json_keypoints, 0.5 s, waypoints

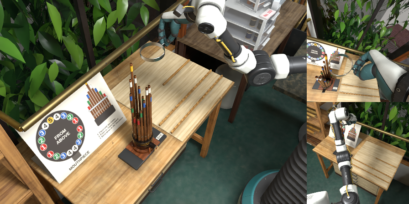R 535 -572 523, 25 -3 -97, 10 -99 6, 0, tips 15 38 124, 23 53 125, 7 53 125, -10 43 56, -22 42 51. Base. Camera 1003 69 1136, -35 -54 -76, -84 55 0
{"arm": {"points": [505.0, -568.9, 638.8, 534.4, -562.3, 522.2, 536.4, -582.2, 523.3], "thumb": [14.9, 38.5, 124.0], "index": [23.2, 53.1, 125.2], "middle": [6.9, 53.0, 125.0], "ring": [-9.9, 42.8, 55.7], "little": [-21.8, 41.5, 51.3]}, "base": [0.0, 0.0, 0.000]}

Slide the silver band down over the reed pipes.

{"arm": {"points": [563.9, -553.3, 633.8, 602.4, -545.8, 519.9, 604.5, -565.6, 521.1], "thumb": [15.9, 54.1, 118.0], "index": [21.8, 45.6, 122.2], "middle": [6.1, 46.6, 121.6], "ring": [-10.1, 42.2, 56.0], "little": [-21.4, 41.2, 51.8]}, "base": [0.1, -0.1, 0.000]}
